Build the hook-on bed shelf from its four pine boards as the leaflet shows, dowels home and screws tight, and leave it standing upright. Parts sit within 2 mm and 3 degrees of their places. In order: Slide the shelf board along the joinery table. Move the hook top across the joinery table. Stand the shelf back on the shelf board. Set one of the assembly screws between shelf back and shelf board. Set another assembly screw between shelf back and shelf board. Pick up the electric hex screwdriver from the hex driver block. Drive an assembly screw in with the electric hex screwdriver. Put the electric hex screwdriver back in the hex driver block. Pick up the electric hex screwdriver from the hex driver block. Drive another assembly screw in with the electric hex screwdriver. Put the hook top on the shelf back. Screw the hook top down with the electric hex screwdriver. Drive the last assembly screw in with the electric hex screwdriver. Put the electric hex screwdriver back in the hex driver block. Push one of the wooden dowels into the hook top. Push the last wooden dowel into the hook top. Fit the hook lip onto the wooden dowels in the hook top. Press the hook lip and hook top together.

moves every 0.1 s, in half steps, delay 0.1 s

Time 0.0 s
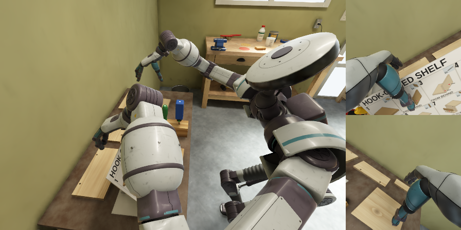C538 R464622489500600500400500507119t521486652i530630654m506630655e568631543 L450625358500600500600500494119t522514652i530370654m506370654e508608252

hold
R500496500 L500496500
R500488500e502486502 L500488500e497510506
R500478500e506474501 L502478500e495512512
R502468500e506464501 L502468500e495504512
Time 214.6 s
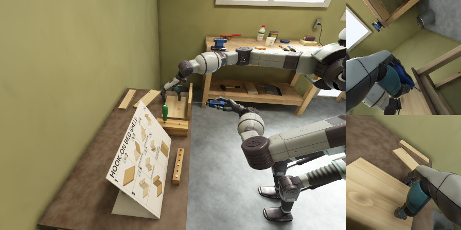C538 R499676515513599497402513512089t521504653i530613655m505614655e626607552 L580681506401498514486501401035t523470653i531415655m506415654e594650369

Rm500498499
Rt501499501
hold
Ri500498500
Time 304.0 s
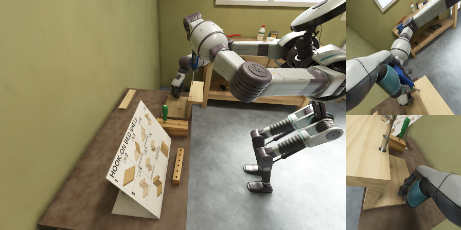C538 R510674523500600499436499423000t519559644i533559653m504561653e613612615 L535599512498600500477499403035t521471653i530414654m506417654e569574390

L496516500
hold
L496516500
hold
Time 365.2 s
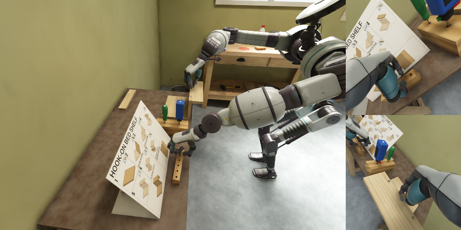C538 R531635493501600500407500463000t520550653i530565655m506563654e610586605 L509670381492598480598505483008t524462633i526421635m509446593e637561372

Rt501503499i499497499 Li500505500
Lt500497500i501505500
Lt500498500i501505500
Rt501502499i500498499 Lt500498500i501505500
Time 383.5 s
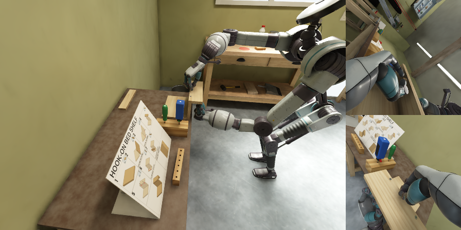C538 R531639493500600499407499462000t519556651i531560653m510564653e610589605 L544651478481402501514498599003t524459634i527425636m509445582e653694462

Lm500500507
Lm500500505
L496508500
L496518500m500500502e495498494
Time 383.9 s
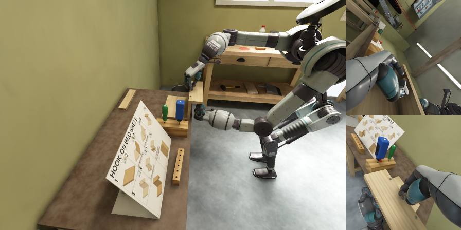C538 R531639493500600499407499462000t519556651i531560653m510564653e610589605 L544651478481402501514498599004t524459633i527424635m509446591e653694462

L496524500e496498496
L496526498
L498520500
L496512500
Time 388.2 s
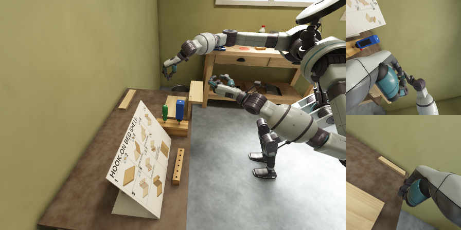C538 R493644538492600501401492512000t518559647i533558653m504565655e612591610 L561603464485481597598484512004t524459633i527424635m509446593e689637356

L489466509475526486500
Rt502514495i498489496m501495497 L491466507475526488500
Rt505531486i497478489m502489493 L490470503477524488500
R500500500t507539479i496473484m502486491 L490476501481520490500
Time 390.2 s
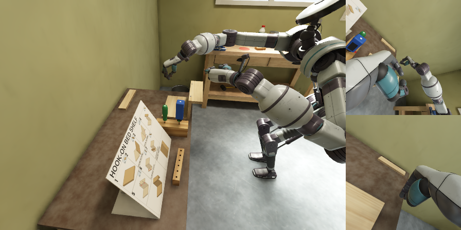C538 R493644538492600501401492512000t514561646i528555651m501567655e612591610 L559593467515510598594469489004t524459633i527424635m509446593e668624357

Rt538525484i506557508m500538510
Rt549534472i508590493m496584503
Rt548542458i508606464m501612473
Rt519544452i505569464m504580467
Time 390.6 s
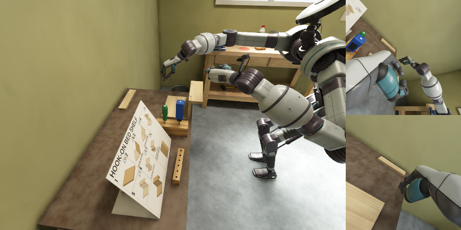C538 R493644538492600501401492512003t548580637i540604659m501604666e612591610 L559593467515510598594469489004t524459633i527424635m509446593e668624357

Rt502530468i498534474m506541472
Rt504513485i496508492
Rt503500502i496499502m502489508
Rt500488515i500489511m501424525
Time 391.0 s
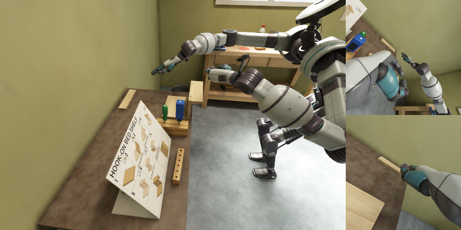C538 R493644538492600501401492512035t571624589i542675623m505685632e612591610 L559593467515510598594469489004t524459633i527424635m509446593e668624357

Rt487480523i501472523m501375490
Rt474479520i501472521m501387438
Rt473485513i500476514
Rt484494504i499487506
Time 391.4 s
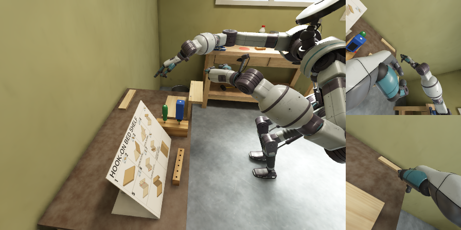C538 R493644538492600501401492512000t561605612i542651643m507561626e612591610 L559593467515510598594469489004t524459633i527424635m509446593e668624357

Rt495496500m501499491
Rt500496500i499497501m501501493
Rt500496501m501501494 B501501500
B508504500
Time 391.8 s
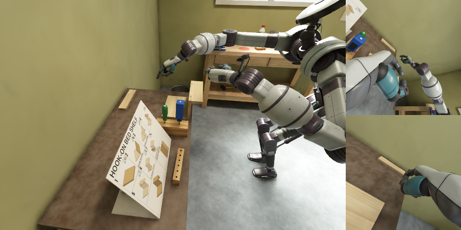C538 R493644538492600501401492512000t545598615i541638649m507549585e612591610 L559593467515510598594469489004t524459633i527424635m509446593e668624357

B520510500
B533516500
B544522500
B552526499
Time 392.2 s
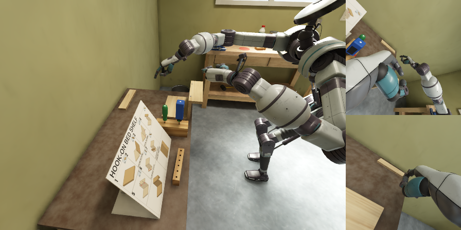C538 R486643536491600501401491512000t545595617i540636650m508550580e604591607 L553592465515511598595469489004t524459633i527424635m509446593e661624354

B556528499
B556528500
B554526500
B549524500
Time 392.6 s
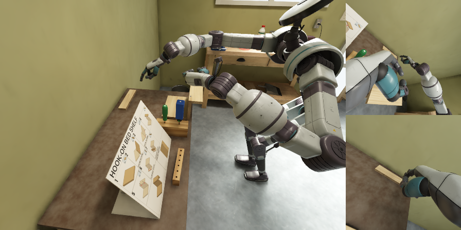C538 R461644528492600501401492512000t545595617i540636650m508550580e580591600 L526593456515510598594469489004t524459633i527424635m509446593e636624346

B540520500
B529515500
B517508500
hold
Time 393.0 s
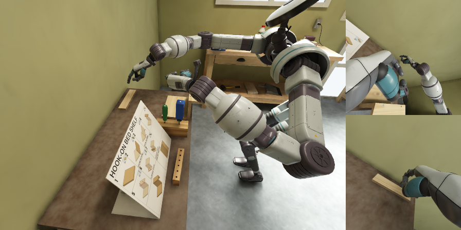C538 R440645521493600501401493512000t545595617i540636650m508550580e559591593 L506594450515510598594468488004t524459633i527424635m509446593e615624340

hold
hold
L500500500
hold
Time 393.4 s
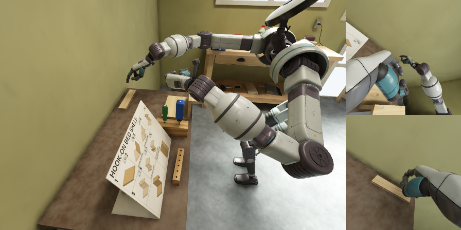C538 R441644522492600501401492512000t545595617i540636650m508550580e560591593 L507592450515510598594469489004t524459633i527424635m509446593e616624340

hold
hold
hold
hold
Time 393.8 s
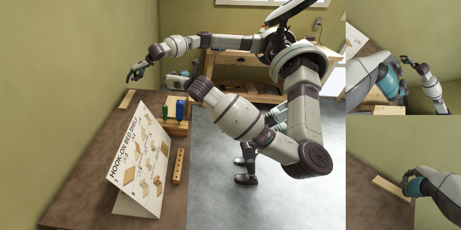C538 R440644521492600501401492512000t545595617i540636650m508550580e560591593 L506593450515510598594469489004t524459633i527424635m509446593e615624340

hold
R496510500
R492520501
R488538503
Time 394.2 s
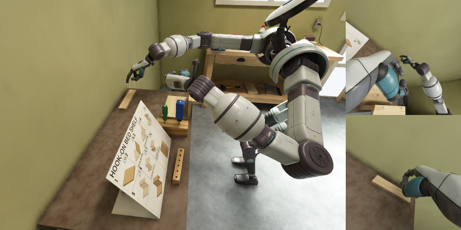C538 R440645521492600501401492512000t545595617i540636650m508550580e560591593 L506593450515510598594469489004t524459633i527424635m509446593e615624340

R482552506
R476568506
R470574507e494532474
R472572504
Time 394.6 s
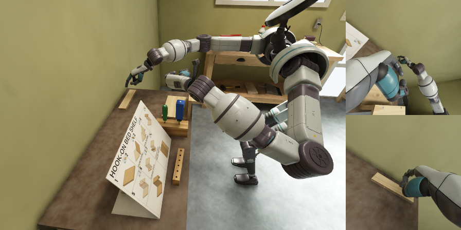C538 R437655522492600501401492512000t545595617i540636650m508550580e559597590 L506593450515510598594469489004t524459633i527424635m509446593e615624340

R472560504
R478548504
R482538502
R486524503
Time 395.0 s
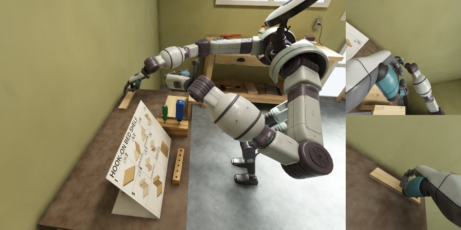C538 R431669523493600501401493512000t545595617i540636650m508550580e557605582 L506593450515510598594469489004t524459633i527424635m509446593e615624340

R492516501
R496506500
hold
hold
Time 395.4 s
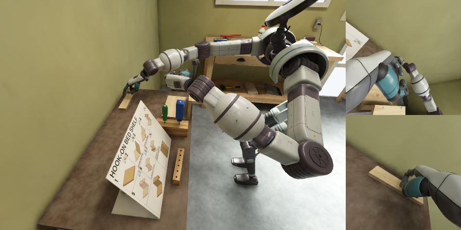C538 R429672523492600501401492512000t545595617i540636650m508550580e557606581 L506593450515510598594469489004t524459633i527424635m509446593e615624340

R498502500
R494506501
R492514499
R488520501
R486524499
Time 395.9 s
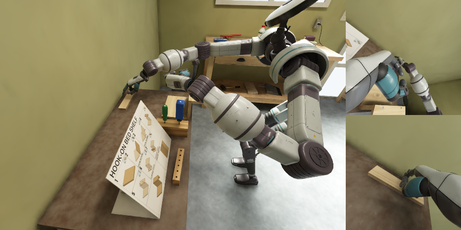C538 R428674523492600501401492512000t545595617i540636650m508550580e557608578 L506593450515510598594469489004t524459633i527424635m509446593e615624340

R486526499
R492524499
R496520502e501504494
R502514500e502500502
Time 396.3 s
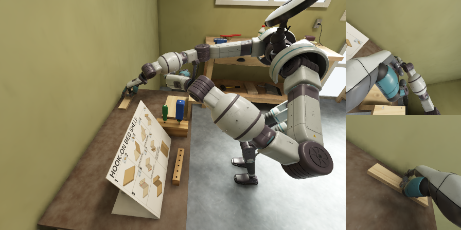C538 R425679523493600501401492512000t545595617i540636650m508550580e556610575 L506593450515510598594469489004t524459633i527424635m509446593e615624340

R508512499
R514510499
R518504498
R522502498
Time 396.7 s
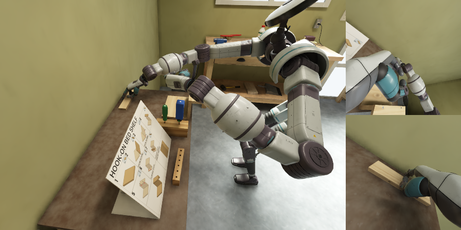C538 R427682523492600501401492512000t545595617i540637650m508550580e557610578 L506593450515510598594469489004t524459633i527424635m509446593e616624340

R526500498i500499500
R530500495500500500500
R534500495i500498500
R536500495
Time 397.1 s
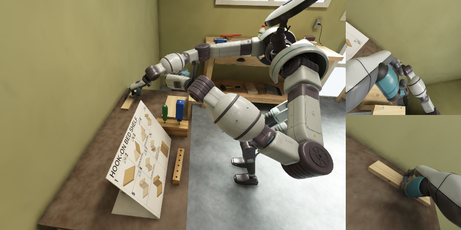C538 R433682523491600501401491512000t545595617i540637649m508550580e559611584 L506593450515510598594469489004t524459633i527424635m509446593e616624340

R534500497e509494531
R530498495e506492524
R524490496e506492520
R516474497e503486516
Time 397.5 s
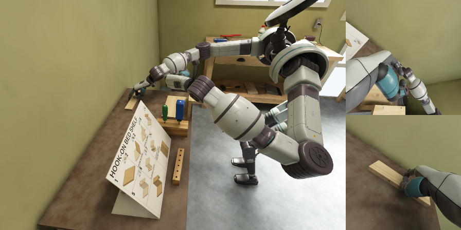C538 R440681522491600501401491512000t545595617i540636649m508550580e561610590 L506593450515510598594469489004t524459633i527424635m509446593e616624340

R508460499e501480512
R508452499i500500501e501474514
R514456499i500501500e501478514
R514468499e503482514
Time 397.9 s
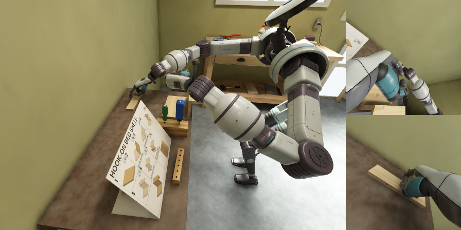C538 R442674521491600501401491512000t545595617i540636650m508550580e561606592 L506593450515510598594469489004t524459633i527424635m509446593e615624340

R508480499
R504492500
R500498500
hold
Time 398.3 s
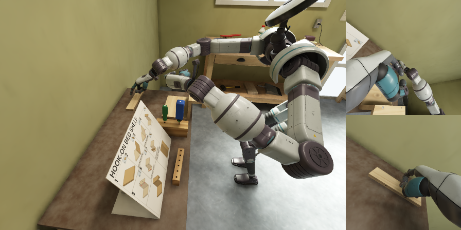C538 R444669521492600501401492512000t545595617i540636649m508550580e561604594 L506593450515510598594469489004t524459633i527424635m509446593e616624340

hold
hold
Rt499492510i498499501m500499505
Rt495464531i495496503m500502530
Rt489432538i492494503m499532563
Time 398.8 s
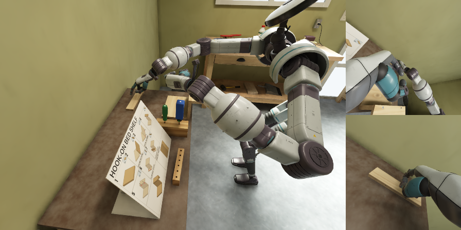C538 R444669521492600501401492512000t544586629i538636650m508548589e561604594 L506593450515510598594469489004t524459633i527424635m509446593e616624340

Rt481407526i492495503m498571566
Rt484426508i495497502m498568542
Rt487455497
Rt494481496m500520500
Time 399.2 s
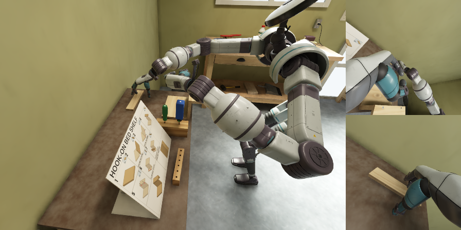C538 R444669521492600501401492512104t526498655i531631653m506614655e561604594 L506593450515510598594469489004t524459633i527424635m509446593e616624340

Rm500513499
hold
R498498496t499506501i499493501m500494500
R491492489t499510501i499490501m500488500
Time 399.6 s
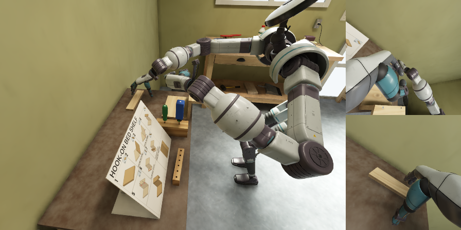C538 R444669521492600501401492512119t522487652i530630653m506629654e561604594 L506593450515510598594469489004t524459633i527424635m509446593e616624340

R478484478500502496500t499512501i500488501m500488500
R463472463499504494500t500511500i500490500m500491500
R449464448499504492500t500511500i500490500m500491500
R436460437499504492500t500510500i500489500m500495500
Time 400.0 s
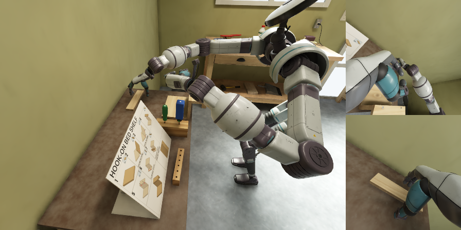C538 R438665516495600500401495514093t521502653i530615655m506614654e558602587 L506593450515510598594469489004t524459633i527424635m509446593e615624340

R441478443499504492500t500505500i500495500m500495500
R462518461t501500500i501500500m500499500e488500411
R482542483t501509500i500495500m500495500
R494538499500500502500t500499500i500499500m500499500
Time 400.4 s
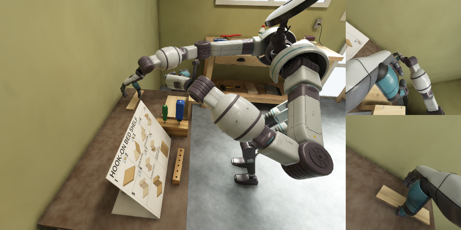C538 R429664505501600500401501516081t521508653i530609655m506609655e553600563 L506593450515510598594469489004t524459633i527424635m509446593e615624340

R498522502t500502500i500498500m500499500
R500510500t500498500m500499500
hold
hold
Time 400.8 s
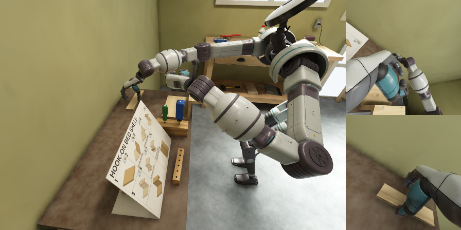C538 R428668505500600500401500516075t522510653i530606655m506607655e553603561 L506593450515510598594469489004t524459633i527424635m509446593e615624340

hold
R500504502
R500510500
R502520500
